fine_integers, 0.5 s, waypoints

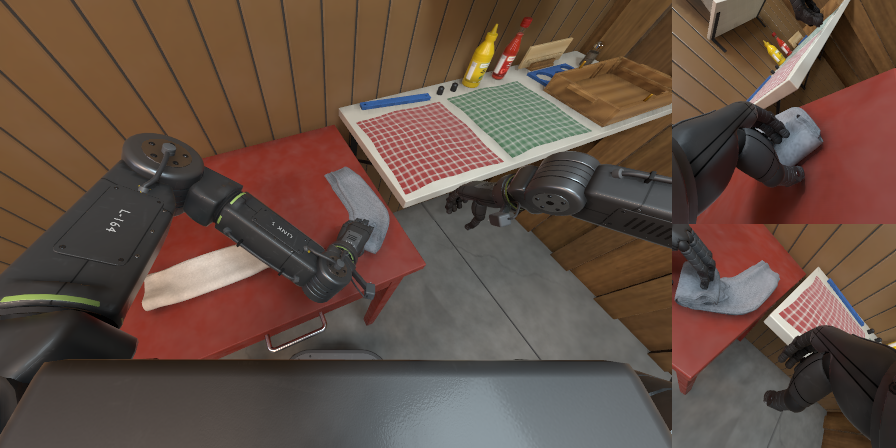R 424 -275 904, -8 -4 -100, 90 42 -9, 39, tips 12 14 104, 18 65 105, 3 66 106, -10 66 102, -24 68 92. L 403 -65 822, 34 -17 -93, -83 42 -38, 40, tips 13 -14 105, 18 -66 105, 3 -67 105, -11 -67 102, -24 -68 92. Base. Head 0 57. Camera 123 -2 1346, 54 0 -84, 0 -100 0
42412,-27534,90412,-16612,-26129,1210,3932,1229,1357,10427,1770,6528,10547,349,6569,10569,-1049,6572,10232,-2358,6761,9213,40348,-6502,82233,-15185,24686,-4834,4036,1258,-1371,10461,1771,-6642,10542,323,-6693,10517,-1080,-6697,10209,-2350,-6788,9179,0,0,0,17,9991

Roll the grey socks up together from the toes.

42418,-27532,90424,-16611,-26128,1217,3949,1242,1332,10428,1767,6546,10548,352,6575,10566,-1047,6590,10235,-2353,6779,9210,41106,-6841,81804,-15190,24689,-4848,1775,1378,-2989,10174,1769,-5585,10420,326,-5935,10388,-1079,-5853,10215,-2355,-5951,9179,-1,1,2,28,9996
